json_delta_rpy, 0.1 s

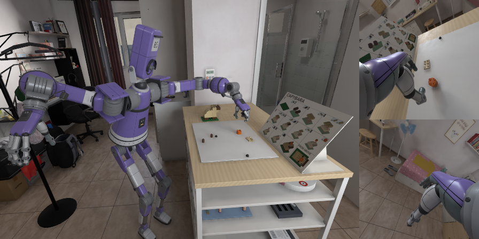R 209 -572 266, 0 -1 -100, 54 -84 1, 96, tips 15 -12 123, 21 106 124, 4 106 125, -13 107 122. L 561 378 98, -1 0 -100, -91 41 1, 36, tips 15 -12 112, 15 -82 113, 6 -44 74, -10 -40 66. Base. Camera 894 -683 553, -57 73 -38, 80 60 -6

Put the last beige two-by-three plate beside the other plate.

{"left": {"position": {"x": 17.5, "y": -14.2, "z": -8.4}, "rotation": {"roll": -0.1, "pitch": -0.2, "yaw": -4.9}}}
